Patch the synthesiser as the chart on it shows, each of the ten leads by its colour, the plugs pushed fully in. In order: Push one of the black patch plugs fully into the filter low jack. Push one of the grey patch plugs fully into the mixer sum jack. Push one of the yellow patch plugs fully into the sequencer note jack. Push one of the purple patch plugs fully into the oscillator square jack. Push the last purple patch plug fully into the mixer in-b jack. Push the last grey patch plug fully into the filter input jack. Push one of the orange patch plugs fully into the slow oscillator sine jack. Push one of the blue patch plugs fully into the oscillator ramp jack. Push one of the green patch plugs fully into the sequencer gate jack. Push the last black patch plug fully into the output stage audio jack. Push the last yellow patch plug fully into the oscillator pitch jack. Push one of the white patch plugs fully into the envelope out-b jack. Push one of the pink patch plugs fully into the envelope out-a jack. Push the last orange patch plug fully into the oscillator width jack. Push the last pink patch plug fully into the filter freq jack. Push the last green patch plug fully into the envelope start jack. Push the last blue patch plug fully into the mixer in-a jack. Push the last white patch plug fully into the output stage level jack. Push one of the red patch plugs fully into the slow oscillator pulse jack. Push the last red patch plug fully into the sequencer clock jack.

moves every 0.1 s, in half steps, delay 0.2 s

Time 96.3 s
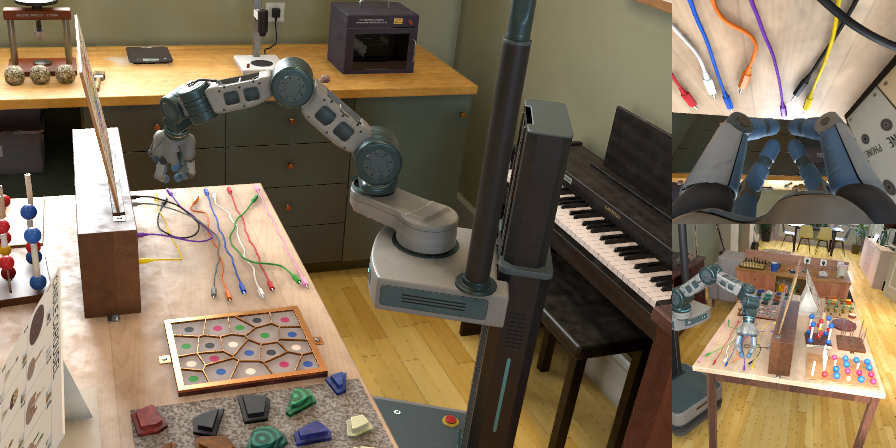C527 R408712727481587546411465529022t500479658i521500657m500521658r479500658e485635688

hold
hold
R497514510500494500500
R494532519498488501500
R494548525498484501500
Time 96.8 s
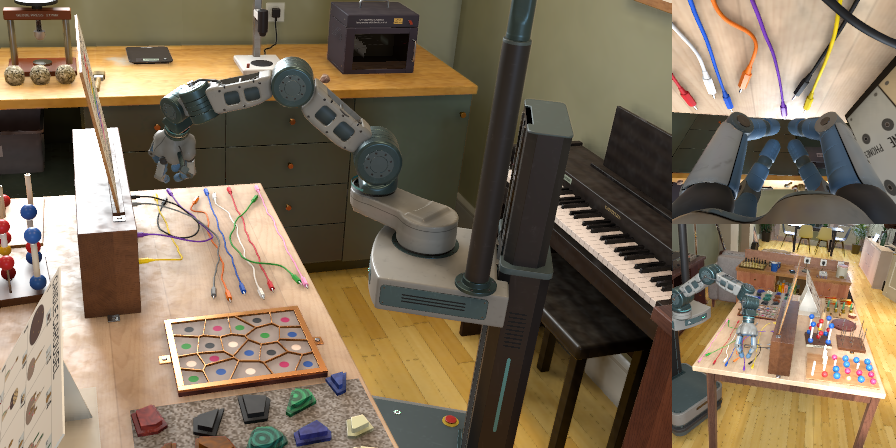C527 R407713728481587546411465529022t500479658i521500657m500521658r479500658e485635688

R493552522498484501500
R496538512
R498522505
R500508500500498500500
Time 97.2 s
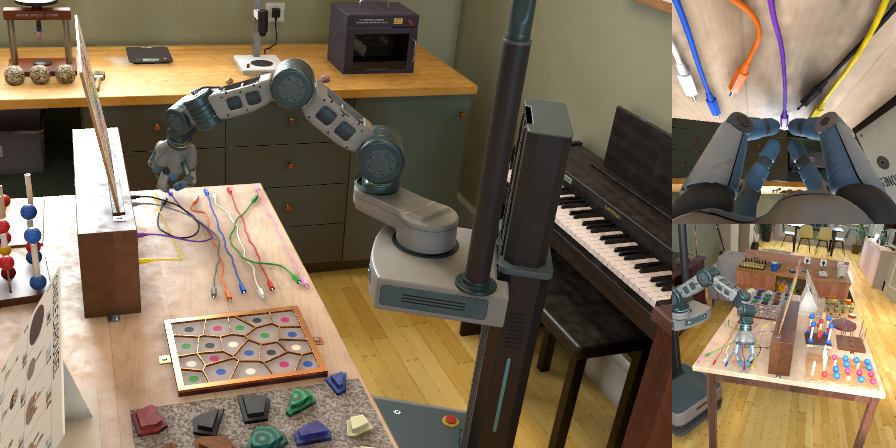C527 R406722732476587543408465520022t500479658i521500657m500521658r479500658e485638693

R500504500
R500502500
hold
hold
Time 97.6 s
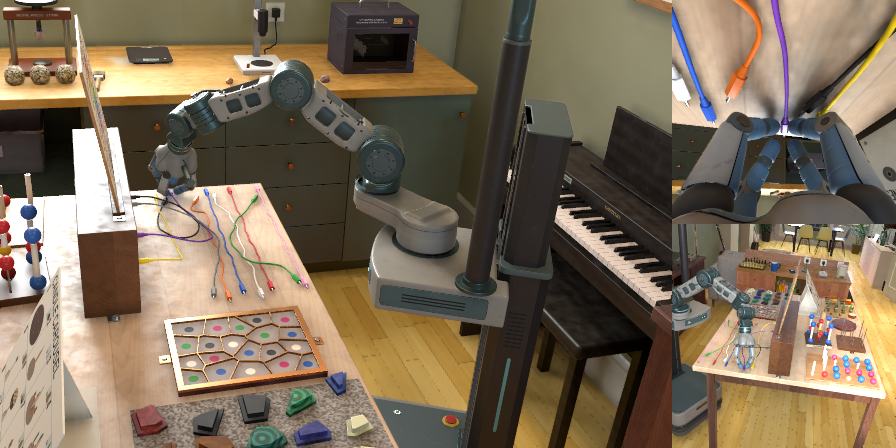C527 R406725733476587542408465519022t500479658i521500657m500521658r479500658e484639694

Rt500505500i496500500m500495500r506500500
hold
Rt500505500i495500500m500495500r506500500
Rt500505500i495500500m500495500r506500500
Rt500505500i495500500m500495500r506500500
Rt500506500i495500500m500495500r506500500
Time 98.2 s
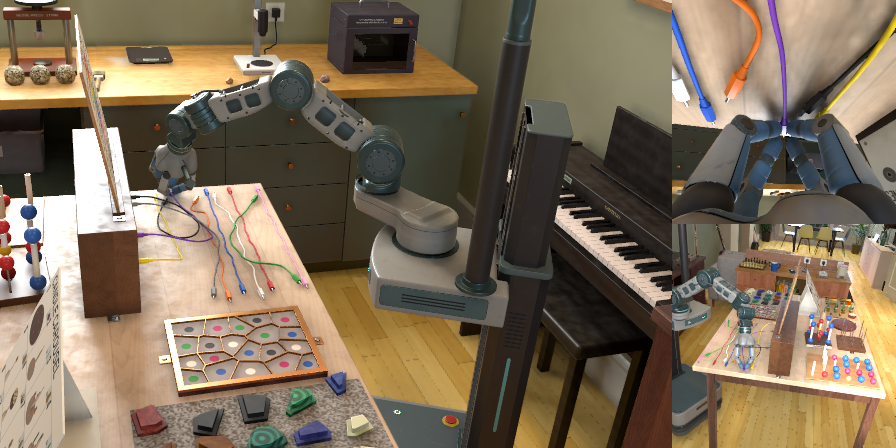C527 R406725733476587542408465519013t500484658i517500657m500516658r484500658e484639694

Rt500507499i494500499m500494499r506500499
Rt500508499i493500499m500494500r506500499
Ri492500498m500494499
Ri491500498m500494499
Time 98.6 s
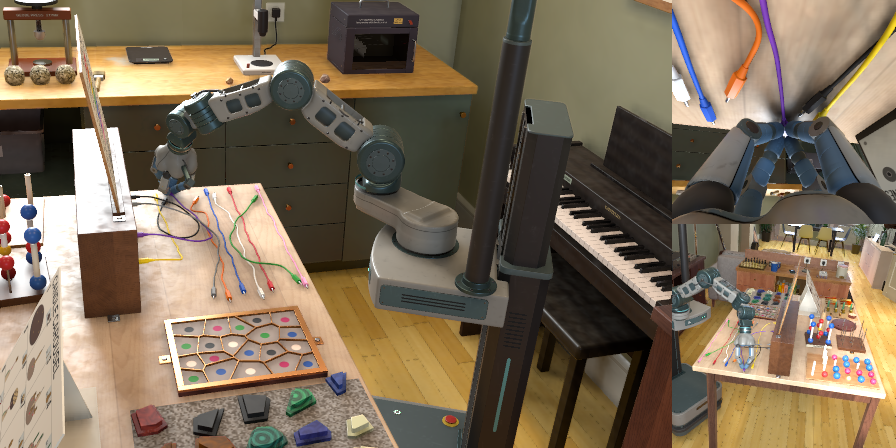C527 R406724733476587542408465519005t500487659i515500659m500512658r489500659e484639694

Rt500509495i490500495m500491495r510500495
Rt500514493i482500491m500483491r518500491
Rt500519489i474500485m500476485r525500485
Rt500522487i471500481m500472482r529500481
Rm500473482
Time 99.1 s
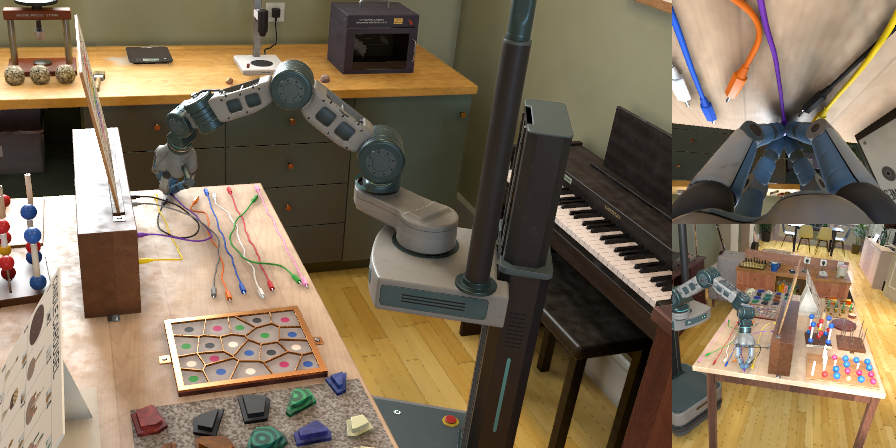C527 R406724732476587542408465519002t500489660i514500660m500510659r490500659e485639694

hold
Ri472500482
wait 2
R500498500t500527482i464500474m500466474r536500473
R500496500t500528481i463500472m500464472r538500471
R500488500t500529481i462500472
R500478500t500524486i469500479m500471480r531500478
